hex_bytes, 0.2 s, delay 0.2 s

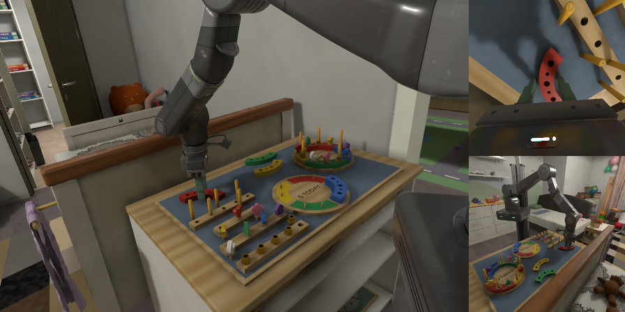R -129 410 728, 0 100 0, 1 0 -100, 45. Base. Camera 439, -3 39 92, 100 9 0

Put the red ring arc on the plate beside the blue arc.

7FC808800800800800F55800800800
